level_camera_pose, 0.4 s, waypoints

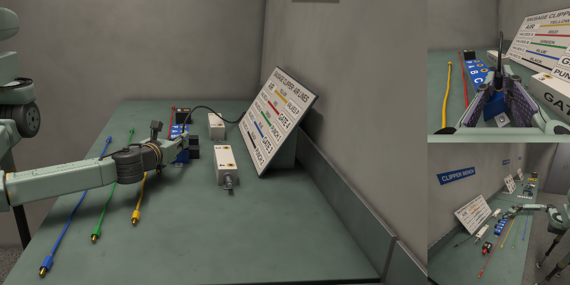R -89 380 943, 41 9 91, 91 -2 -41, 14. Base. Camera 452, 1 38 93, 100 -2 0
R478595486541509591591498459014 B500500500

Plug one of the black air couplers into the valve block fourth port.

R478595486542509590591498458028
